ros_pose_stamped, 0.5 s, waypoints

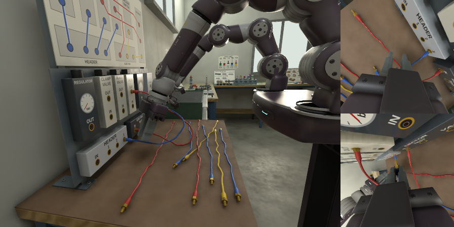R 585 -89 169, 43 72 -55, 0 -61 -79, 11. L 544 148 118, 37 18 -91, 66 -74 12, 25. Base. Camera 334 647 330, 22 -94 -25, -98 -21 -4
right_pose: {position: {x: 0.5849, y: -0.0891, z: 0.1695}, orientation: {x: -0.875, y: 0.095, z: -0.199, w: 0.430}}
right_gripper: {position: 0.0114}
left_pose: {position: {x: 0.5439, y: 0.1478, z: 0.1182}, orientation: {x: -0.909, y: -0.360, z: -0.209, w: 0.016}}
left_gripper: {position: 0.0254}
base: {forward: 0.0000, left: 0.0000, turn_left: 0.000}

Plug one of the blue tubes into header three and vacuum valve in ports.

right_pose: {position: {x: 0.5875, y: -0.0855, z: 0.1708}, orientation: {x: -0.875, y: 0.096, z: -0.198, w: 0.431}}
right_gripper: {position: 0.0000}
left_pose: {position: {x: 0.4912, y: 0.1196, z: 0.0633}, orientation: {x: -0.809, y: -0.548, z: -0.190, w: 0.093}}
base: {forward: -0.0001, left: 0.0000, turn_left: 0.000}
